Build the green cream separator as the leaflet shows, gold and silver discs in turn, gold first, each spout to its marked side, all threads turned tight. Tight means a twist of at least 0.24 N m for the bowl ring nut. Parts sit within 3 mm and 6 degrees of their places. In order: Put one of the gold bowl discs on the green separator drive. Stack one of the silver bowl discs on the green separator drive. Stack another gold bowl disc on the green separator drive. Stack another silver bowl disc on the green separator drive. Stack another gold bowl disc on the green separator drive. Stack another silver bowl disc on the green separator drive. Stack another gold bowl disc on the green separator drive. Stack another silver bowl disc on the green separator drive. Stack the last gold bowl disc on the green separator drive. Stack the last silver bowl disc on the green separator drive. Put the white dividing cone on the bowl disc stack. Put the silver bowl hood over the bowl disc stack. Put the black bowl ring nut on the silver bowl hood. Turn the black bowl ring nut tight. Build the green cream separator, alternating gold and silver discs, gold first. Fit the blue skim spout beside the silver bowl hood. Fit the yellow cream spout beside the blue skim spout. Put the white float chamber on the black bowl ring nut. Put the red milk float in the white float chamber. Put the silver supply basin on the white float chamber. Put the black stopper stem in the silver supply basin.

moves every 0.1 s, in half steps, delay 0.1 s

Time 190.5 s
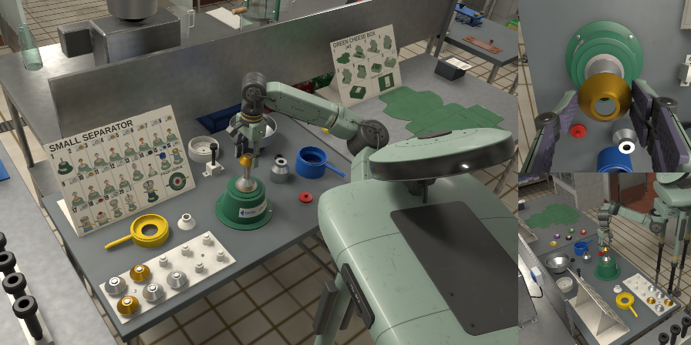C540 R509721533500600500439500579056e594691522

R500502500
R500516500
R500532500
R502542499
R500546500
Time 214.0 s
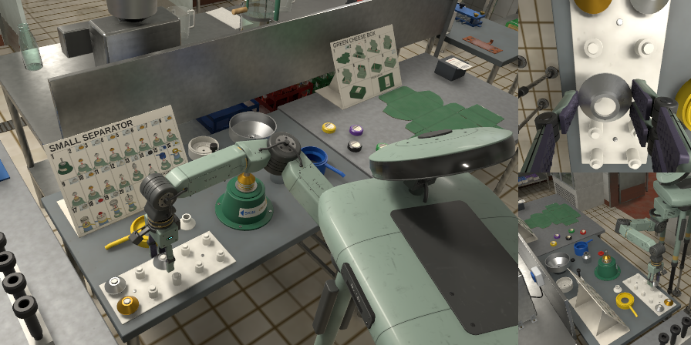C540 R456748455499600499439500579057e530694504

R559450584
R558456583
R559458584
R561458586
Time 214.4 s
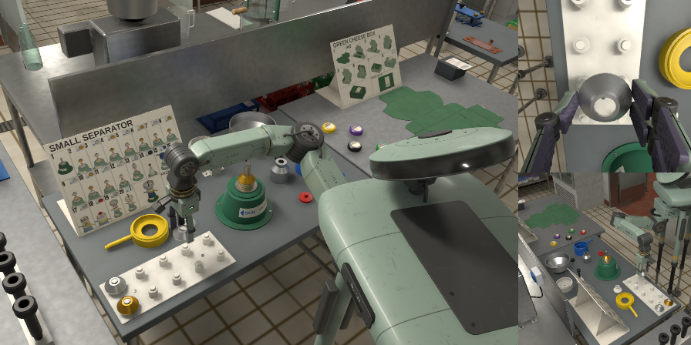C540 R467738473499600499439500579057e546689513

R562458587
R563462589
R563466589
R563470589
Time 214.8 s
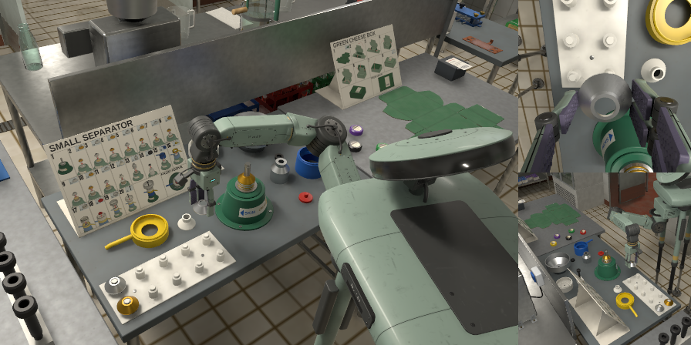C540 R480729491499600499439500579057e562687519

R562472587
R563474591
R563478591
R563484591
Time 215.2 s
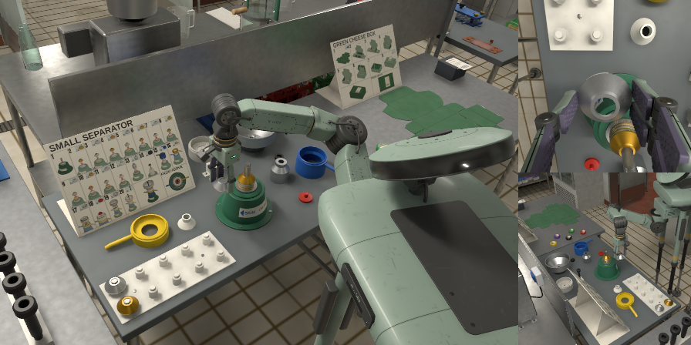C540 R493724509499600499439500579057e577688522

R566488592
R563492589
R553494576
R538496554
